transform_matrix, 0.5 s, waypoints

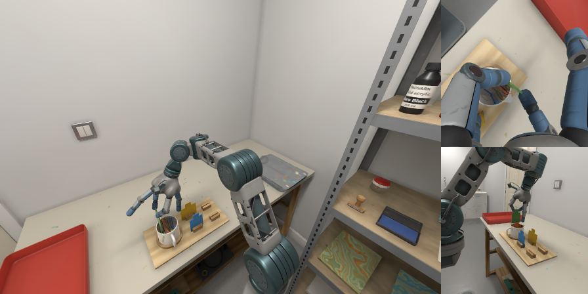R 527 47 197, 0 49 -87, 100 0 0, 25, tips 0 -21 156, 97 0 156, 0 22 157, -98 0 156. Base. Camera 14 110 724, 71 -52 -48, -59 -81 0
matrix: 0.004 1.000 0.003 0.527 0.874 -0.005 0.485 0.047 0.485 0.001 -0.874 0.197; gripper: 0.025; thumb: 0.000 -0.021 0.156; index: 0.097 0.000 0.156; middle: 0.000 0.022 0.157; ring: -0.098 0.000 0.156
base: 0.000 0.000 0.000

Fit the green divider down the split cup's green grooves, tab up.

matrix: -0.003 1.000 0.000 0.526 0.874 0.003 0.485 0.047 0.485 0.001 -0.874 0.185; gripper: 0.010; thumb: 0.000 -0.014 0.153; index: 0.098 0.000 0.156; middle: 0.000 0.008 0.150
